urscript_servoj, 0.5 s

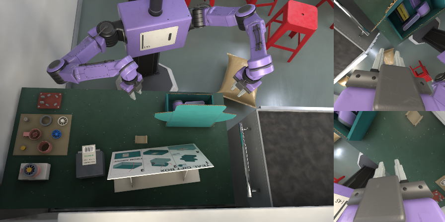R joints 86 63 123 129 -31 -130 81, 390 -193 167, 17 12 -98, 56 -83 -1, 30. L joints 136 27 63 61 -2 -136 13, 551 220 314, 0 0 -100, -92 -38 0, 30. Torso joints 608. Base. Camera 846 -300 1214, -30 20 -93, 30 95 11
servoj([1.4985, 1.0966, 2.1498, 2.2575, -0.5447, -2.2768, 1.4127]) # right
rq_move(173) # right
servoj([2.3774, 0.4705, 1.0913, 1.0615, -0.0289, -2.3796, 0.2295]) # left
rq_move(174) # left
set_torso([0.608])
set_base([0.000, 0.000, 0.0000])

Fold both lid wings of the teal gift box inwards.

servoj([1.5170, 0.9524, 2.1879, 1.9584, -0.6072, -2.2137, 0.8690]) # right
servoj([2.1587, 0.4046, 1.2604, 0.8882, -0.2169, -2.3782, -0.2443]) # left
set_base([0.000, 0.000, -0.0004])
